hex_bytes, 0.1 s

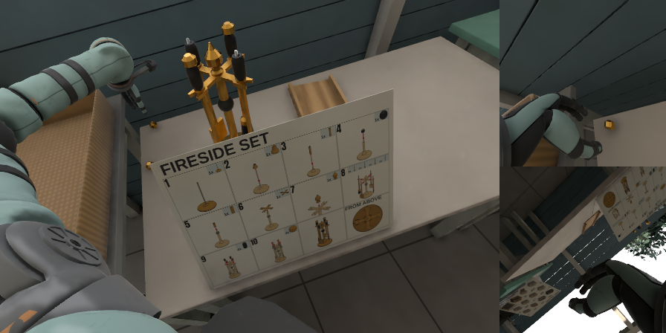R 556 357 -11, 72 2 69, -69 5 72, 16, tips 13 25 105, 20 54 105, 6 53 105. L -393 440 555, 6 99 -8, 73 -10 -67, 46, tips 13 -10 104, 20 -68 105, 6 -69 105. Base. Head 32 44. Camera 545, -10 81 57, 99 12 0

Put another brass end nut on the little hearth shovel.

800800800800800800CE08008008008008008008008008008237D58188097F471A6D1800800800800800800800800800800800800800800
